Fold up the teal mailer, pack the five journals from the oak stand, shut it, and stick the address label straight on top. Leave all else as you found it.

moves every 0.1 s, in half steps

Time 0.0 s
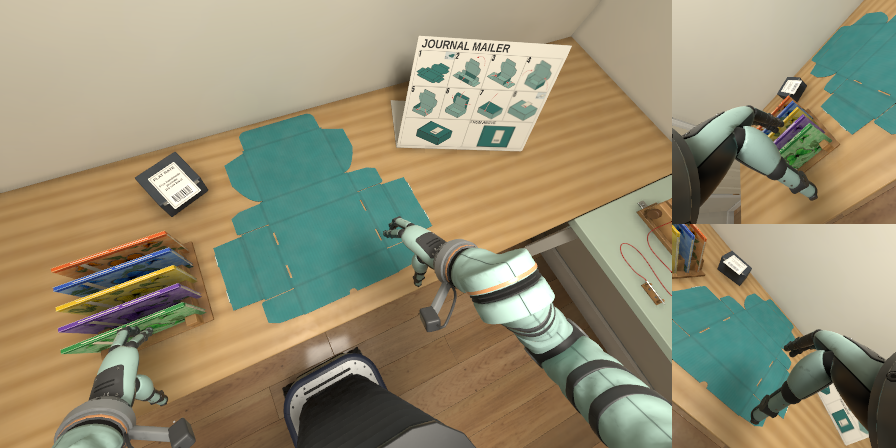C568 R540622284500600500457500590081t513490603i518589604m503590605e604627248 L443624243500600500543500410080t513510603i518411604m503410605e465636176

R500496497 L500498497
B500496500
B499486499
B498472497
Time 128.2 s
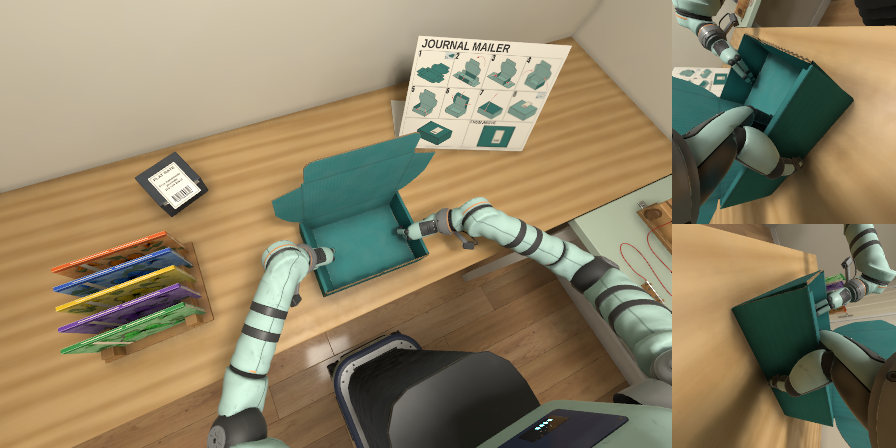C568 R564688322480588542407496463003t512528604i518544605m505544605e659652283 L504687299483597518408490463028t513480604i518439605m503439605e473646215

L497500500
L497500500498498504500
L497500500
L496500498
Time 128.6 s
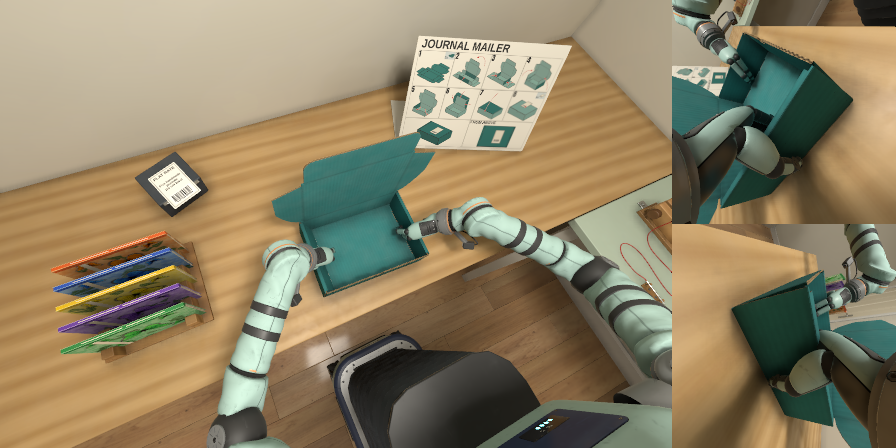C568 R564688322480588542407496463003t512528604i518544605m505545605e659653283 L503687299482597517408489463028t513479604i518438605m503439605e472645215

L494502499500500500500
L494502499502500499500
L493502497502500499500i500506499
L492502499500500497500
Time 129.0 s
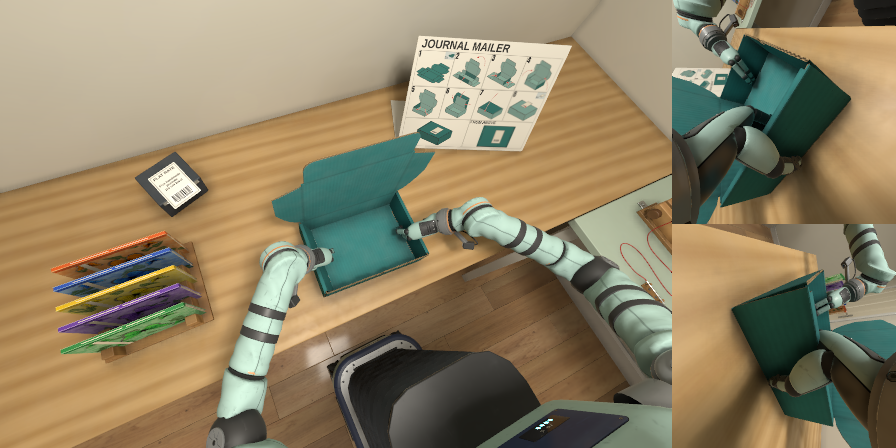C568 R564688322480588542407496463003t512528604i518544605m505545605e659653283 L503687299484597518407491463027t513478604i518438605m503439605e472646214

L492502499499502496500
L494502499498502494500t500499500m501504500
L494502499499500496500
L494500499t500498499m500504499
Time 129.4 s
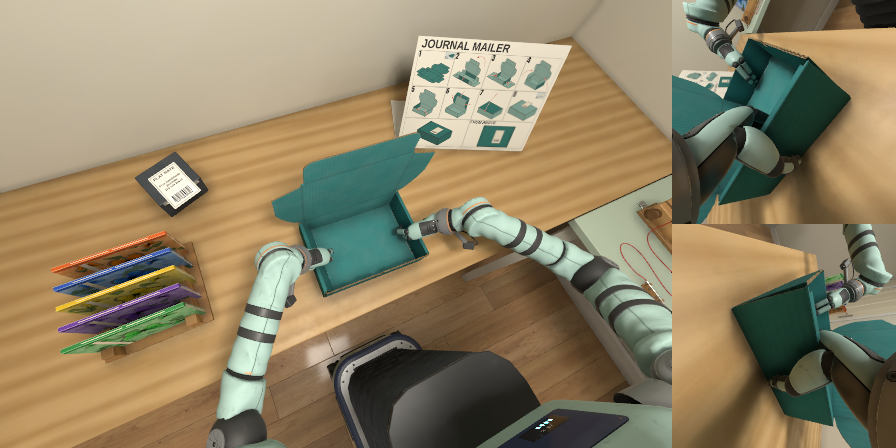C568 R564688322480588542407496463003t512528604i518544605m505545605e659653283 L503687299488598518407495464027t513477604i518437605m504438606e472646214

Lt500498499i500507499m500505499
Lt500497499i499508499
Lt500496500i499509499
R500498500500500500500 L500498500500500500500t501496499m500506498
Lt501495499i500510498
Lt501491498i500512498m500508499
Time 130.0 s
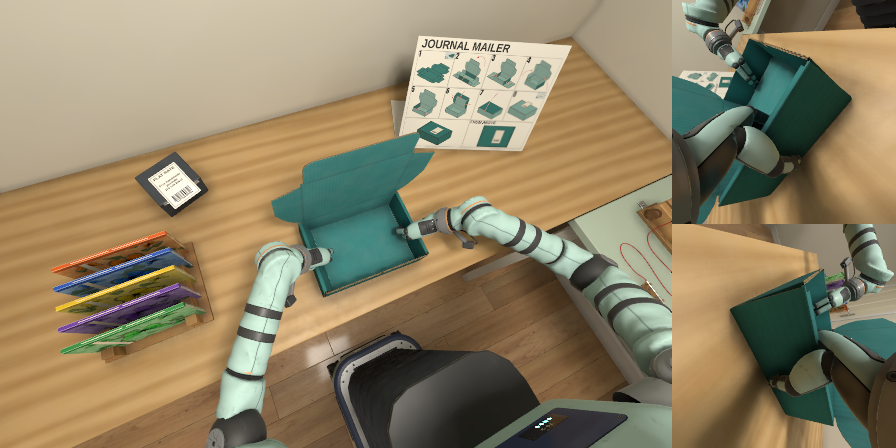C568 R564688322481589541407497463003t512528604i518544605m505545605e658652283 L503687299488598518407496464024t513477603i518439605m503440605e472646214

Lt501489497m500506499
Lt501488497m500506499
Lt501487496i499512497m500507498
L502500499500500503500t501486496
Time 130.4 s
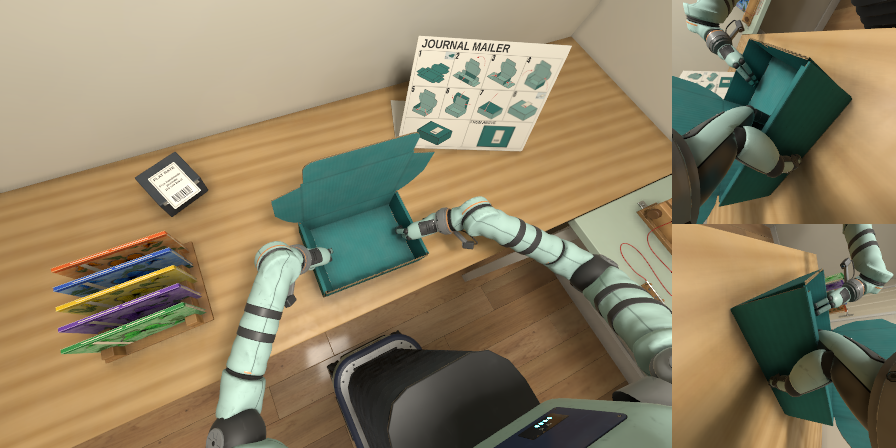C568 R564688322480589542407497463003t512528604i518544605m505545605e658652283 L503687299488598518407495464023t513476604i518440605m503440605e472646214

L507500500499498508500i500513497
L510500500498496511500t501484495i500514497m501507498
L507500500500498507500t502482494
L503500500t502480493i499513496
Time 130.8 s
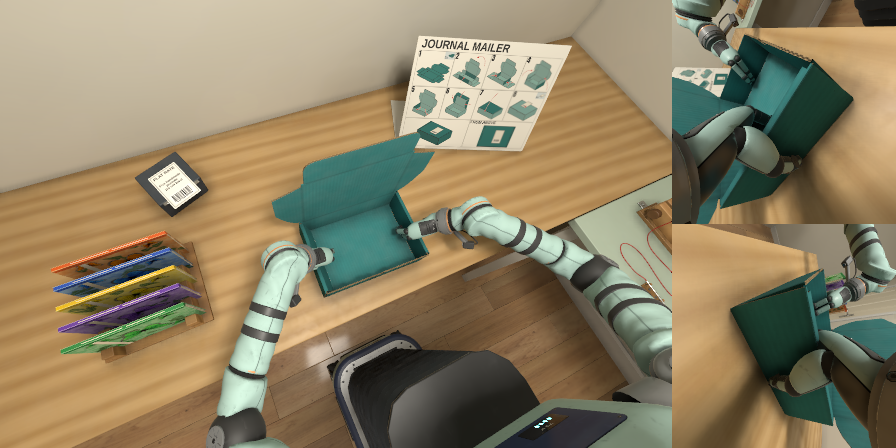C568 R564688322480589542407497463003t512528604i518544605m505545605e659652283 L504687299483597518408491463023t513477604i518441605m504441605e472646214

L500500500
L499500498t502478492i499514496m500507498
hold
L500500500t502478492i500515496m500508498
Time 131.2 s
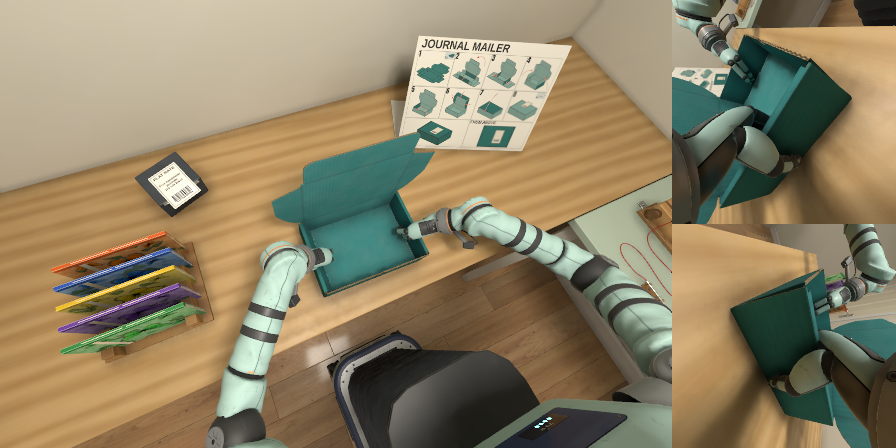C568 R564688322480589542407497463003t512528604i518544605m505545605e659652283 L503687299483597518408491463021t513476603i517442605m504442605e472645214

L499500498t502477491i500516495
L499500498
L499500498t502477490
hold
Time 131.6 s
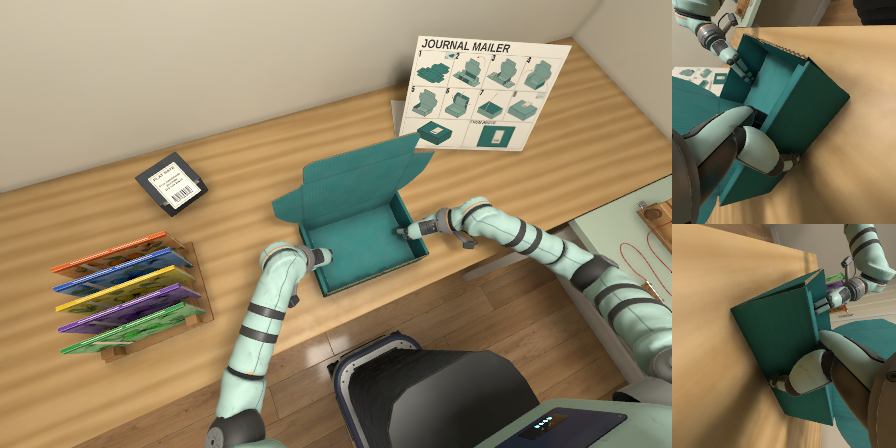C568 R564688322480589542407497463003t512528604i518544605m505545605e659652283 L503687298483597518408490463016t513473603i518444604m504444605e472645214

Lt503475489i499517494m500509497
hold
L502498499
hold
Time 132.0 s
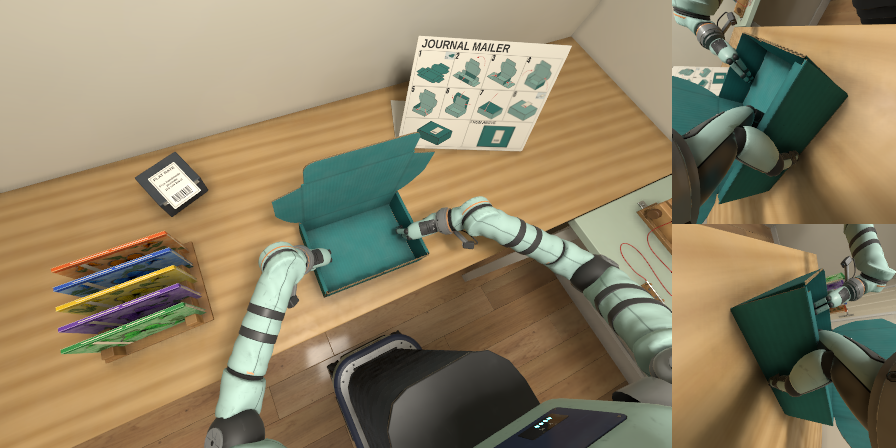C568 R564688322480589542407497463003t512528604i518544605m505545605e659652283 L502688298482597517408490463010t513471602i518448604m503448604e472645214

hold
Lt503477490i499513496m500506499
L506496501500500500500i499513496
Lm500505499
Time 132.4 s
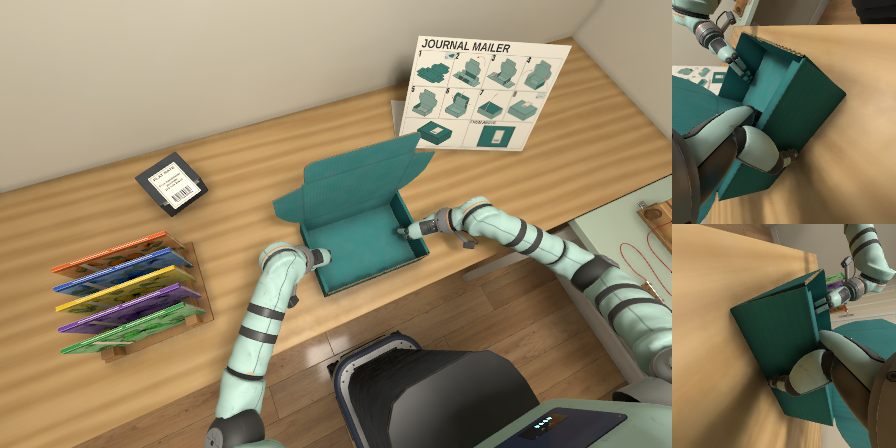C568 R564688322480589542407497463003t512528605i518544605m505544605e659652283 L502688298482597517408490463004t513468602i518452604m503451604e472645214

Lt503477489i499512495m500505498
Li499512495
L504496499
L503496500
L502496499
L502496499
L500498500
L499498498
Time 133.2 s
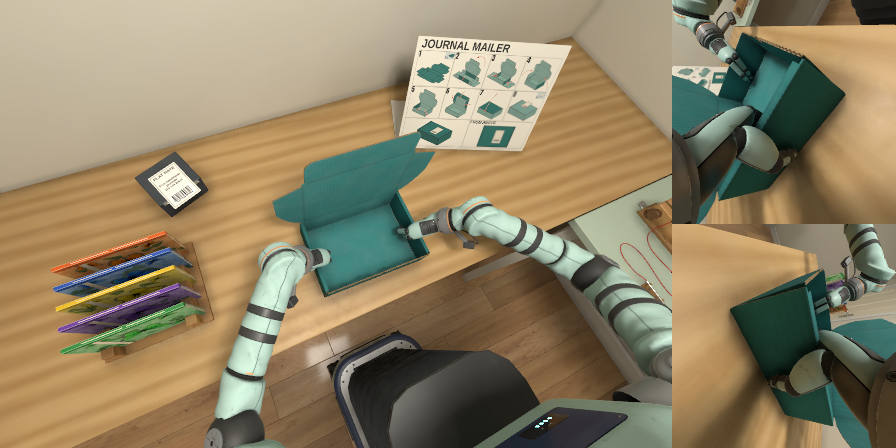C568 R564688322480589542407497463003t512528605i518544605m505544605e659652283 L502688298482597517408490463004t513467602i517451604m503450604e472645214

hold
Lt502482492i500511496m501505499
Lt501486494i500508497m501503499
Lm501504499
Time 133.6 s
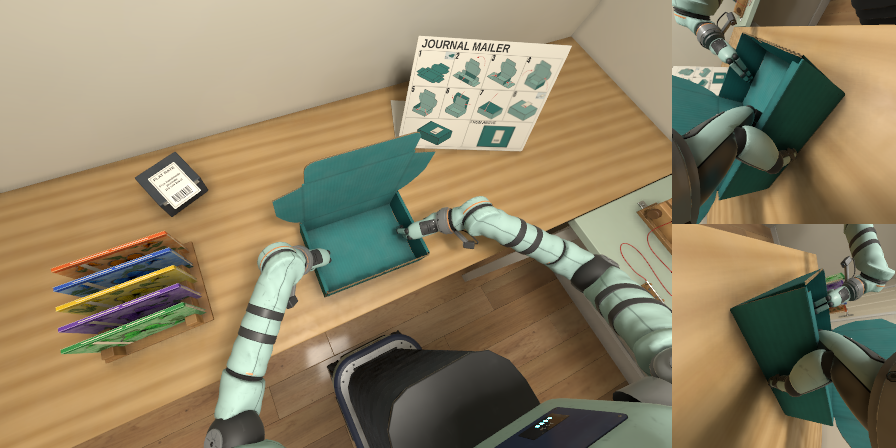C568 R564688322480589542407497463003t512528605i518544605m505544605e659652283 L502688298482597517408490463004t513467602i518450604m503450605e472645213

L499498498t502483493i499511496m500505498
Lt501486495i500509497m500504499
hold
Lm500504498
Lt502483492i499512495m500506497
L499500498506500501500t502485493i499511496
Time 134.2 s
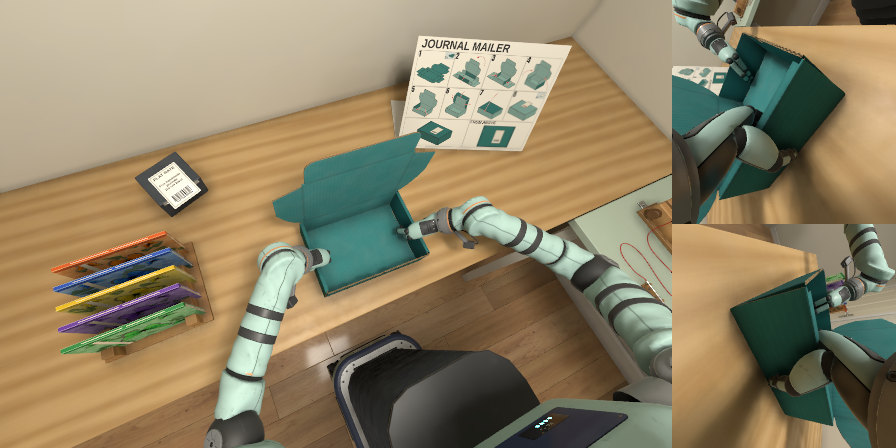C568 R564688322480589542407497463003t512528605i518544605m505544605e659652283 L502687298482597517408490463004t513467603i518450605m503449605e471645213

L498504497516502498500t501487495i499510497m500506499
L498508494521504495500t500492497i499507498m500504499
L498512494522504497500
L497516495522504497500
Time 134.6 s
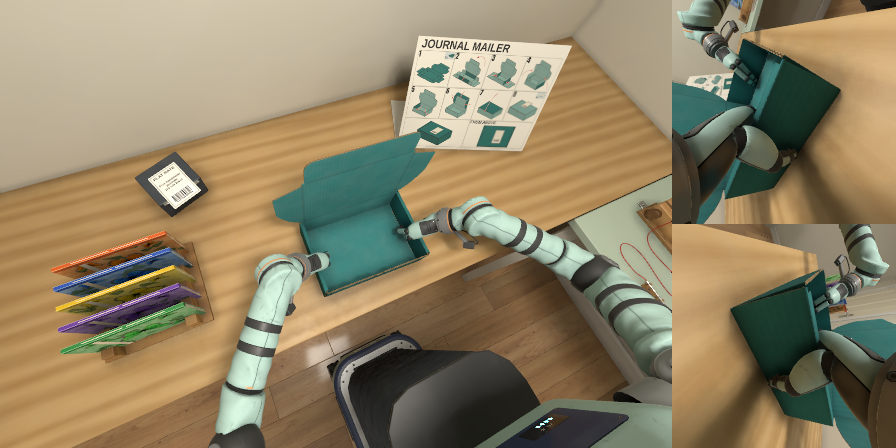C568 R564688322480589542407497463003t512528605i518544605m505544605e659652283 L502688298485594531407497464005t512467603i518450605m503450605e472649207

L497516495522504497500t502492497
L495516496516504498500t502493498m501505498
hold
Lt501492498
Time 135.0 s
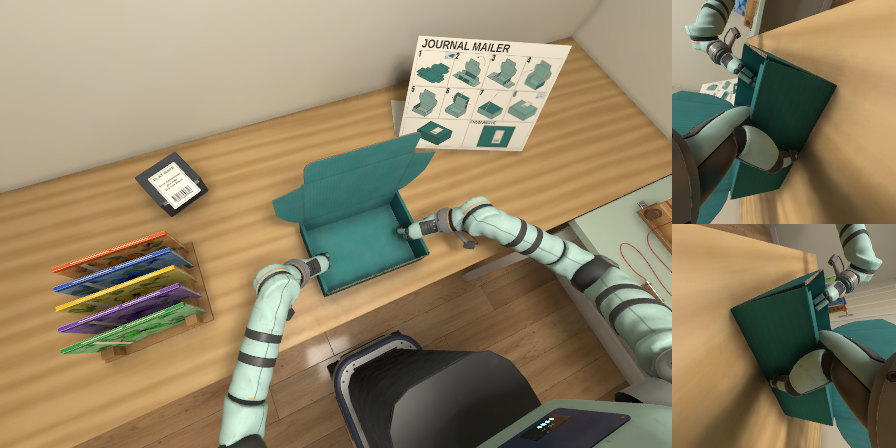C568 R564688322480589542407496463003t512528604i518544605m505545605e658652283 L502688298487591540406502465005t513469603i518452604m504451605e473652204

Lt501492498m500503499
Rt503529487i498483491 L494516495t501493498
R500500500494500495500t501514495i499491496m499496497 L495514496497502500500t501497499i500502499m500501499
R500498500482502486500t500499500i499500500m500501500 L498508497484500499500t500500499i500499500m501500500
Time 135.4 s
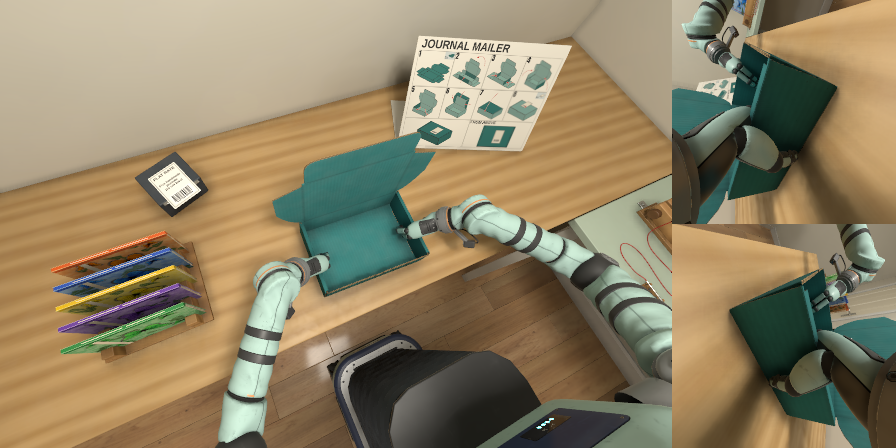C568 R564688322483591538407498464004t511528604i518545606m505545605e658652284 L502688298487593535407500464006t512469603i518451604m503451605e472651205

R501498502474502481500i499501500 L497502500477498499500t500501500m500499500
R501498502474502481500t501498500i500501500m501501500 L498496501474498499500t501502500i500499500m500499500
R503498500482502486500t501498500i500501499m501501500 L500494500480498499500t500503500i500498500m500498500
R504496499490502493500t500497500i500502499m501503500 L502492499490498500500t500504500i500497500m500497500
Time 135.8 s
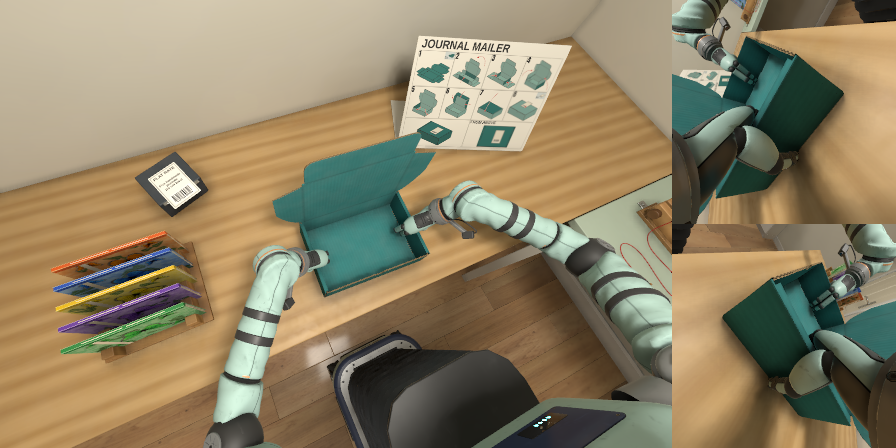C568 R565688322495597523406504465009t512526604i517548606m506548606e653646290 L501688298487597519407495463011t512472603i518448605m504448605e471646212

R505482497494502499500t500493500i500511500m500509500 L502478496496500498500t500510501i500490501m500490500
R505462497498500504500t501489500i500516499m499513499 L503458493502500496500t500516501i500482500m500486499
R503436498499500508500t501485500i500520499m498518499 L500432493505500494500i500484500m500486500
R503414498498500511500t501483500i500518500m498516500 L498408494507500490500i500492500m500492500
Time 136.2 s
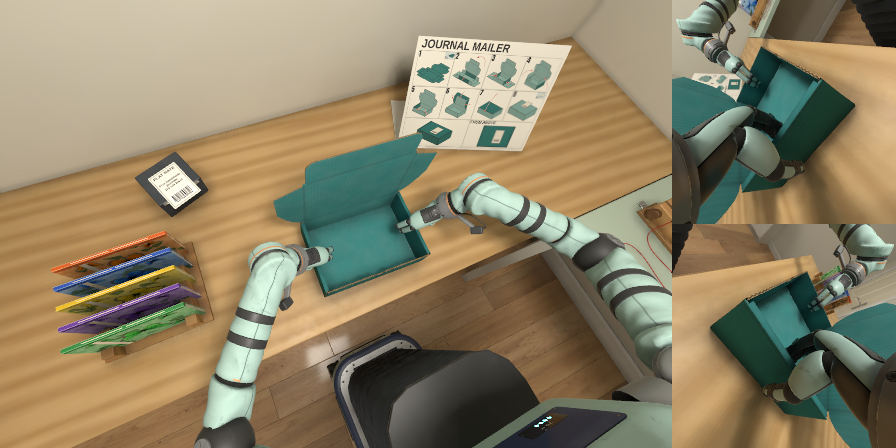C568 R565678322492597521406500465039t513513605i517565605m505564605e655643292 L502677297491597521407499463041t512486604i518432605m504434605e468643212

R509402496499502513500t500482500i500517501m499517501 L495398489508496487500i500499500
R517402496499506516500t500483500i500516501m499519501 L489402481508490484500
R531422495494514516500t500485499i500513500m500519500e541482493 L484422470507482483500e477486460
R548448495490522517500t500490498i500509498 L475452459505474479500t500501500
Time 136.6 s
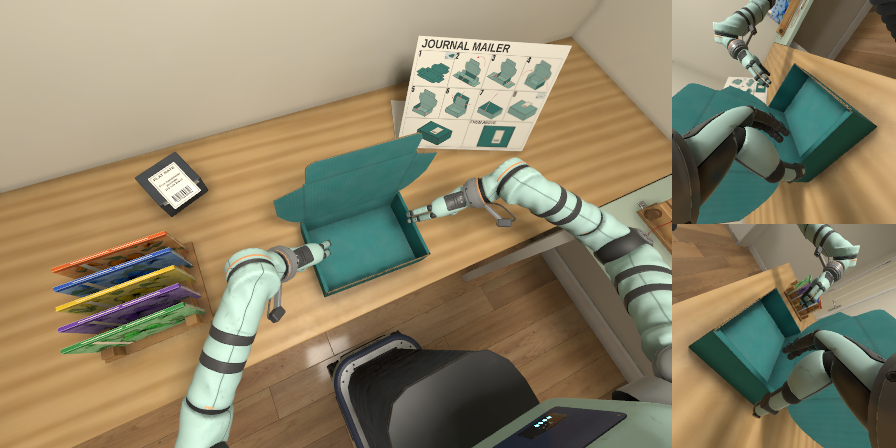C568 R570659321482596520404488473080t513493604i518586605m504586606e663636293 L499658292500596527412513454043t512488604i518432605m504432605e462636205

R561466496488526518500m500506499 L471470452503470480500
R564474496490528517500i500503499 L470476450503470480500
R564476496490528517500 L469476453503468480500
R564476496489528515500 L469478453503468480500
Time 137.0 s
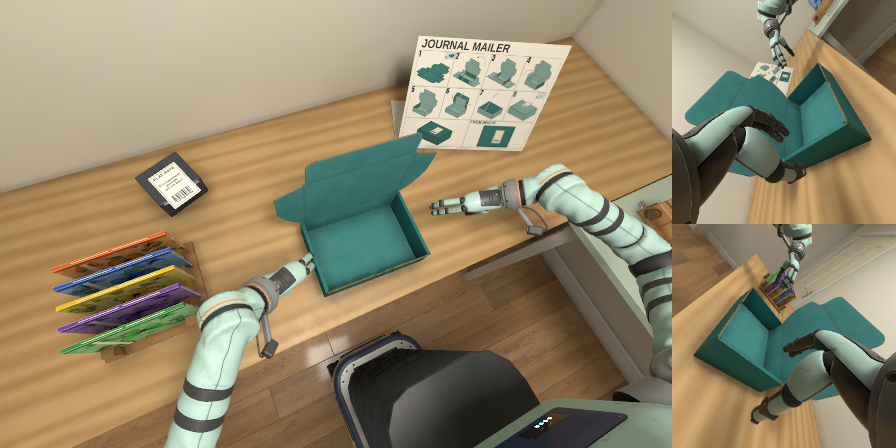C568 R584653321473595517404474495081t512490603i518587605m504589605e679634284 L492653282507595530429526435044t512489604i518432605m504432605e458636188

R564476496489530515500 L468478452503468480500
R564476496490530517500e555494443 L468476452503468480500
R564476496490528517500 L471476452503470480500
R564478496489528515500 L471478452503470483500e509496427
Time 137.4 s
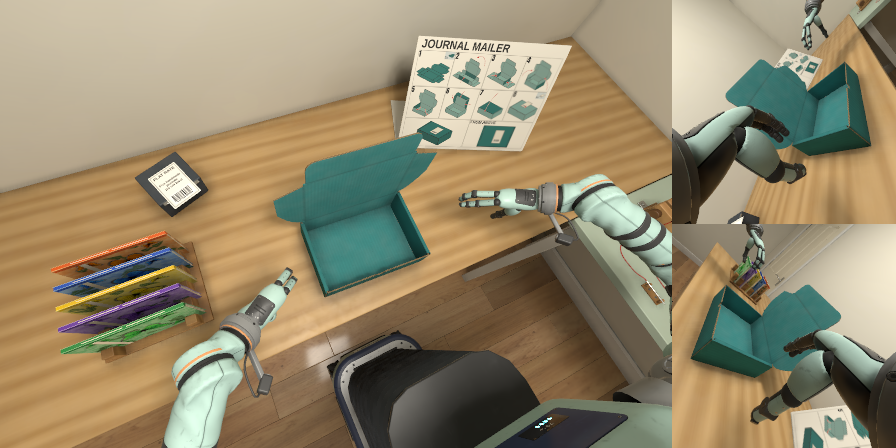C568 R598648320465592516409462519081t512490603i518588605m504589605e692632272 L486648271513592536451537421044t512489604i518432605m504432605e458634171

R555480495490526514500 L473480458503472483500
R545484498494520512500 L477482465502476486500
R529490499495512506500 L487488478501484492500
R512494499497506502500 L496496491
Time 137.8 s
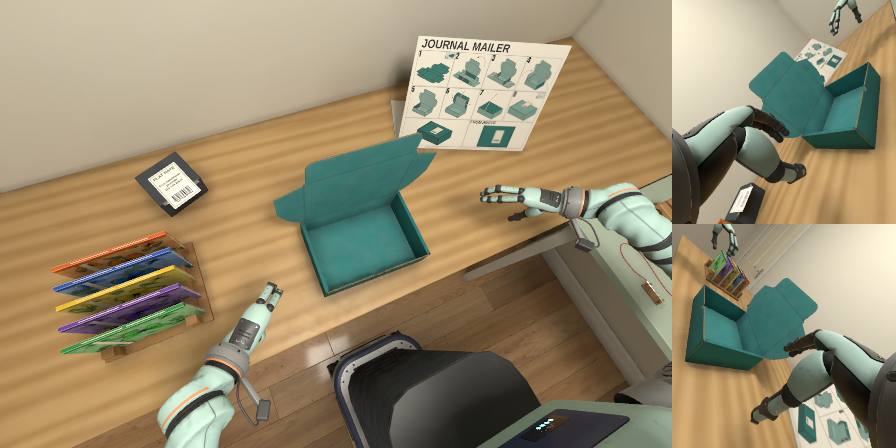C568 R606645320460590516416457532081t512490603i518588605m504589605e699630263 L482645265515591540467542416044t512489604i518432605m504432605e461633159

hold
hold
hold
L500496497
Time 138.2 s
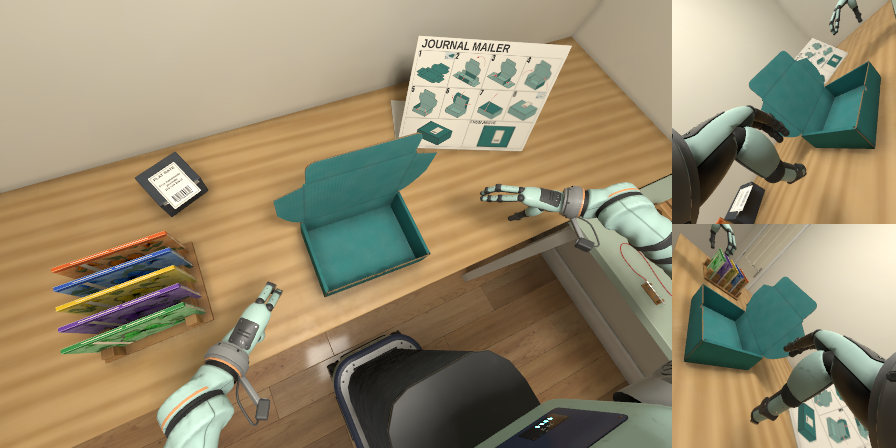C568 R606645320460590516416457533081t512490603i518588605m504589605e699629262 L482645265515591539467542415044t512489604i518432605m504432605e461633159

hold
R502496496
hold
hold
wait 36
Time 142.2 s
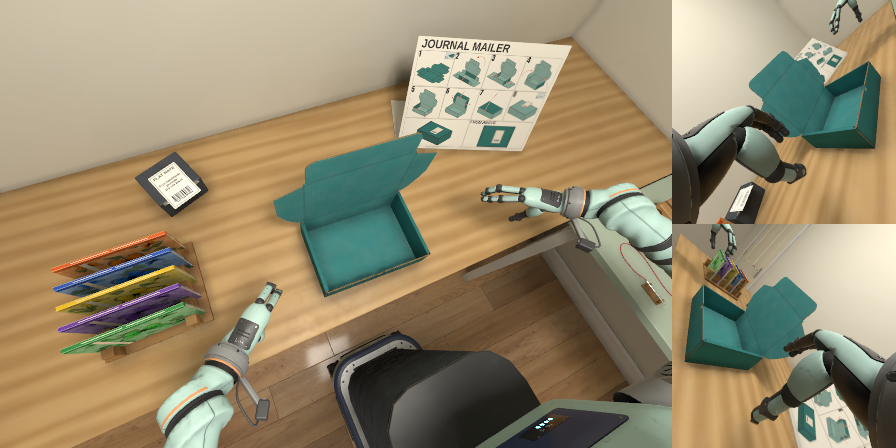C568 R606645320461590516416457533081t512490603i518588605m504589605e699629262 L482645265515591539467542415044t512489604i518432605m504432605e461633159

B500503500
B500513498
B499526496
B499539495
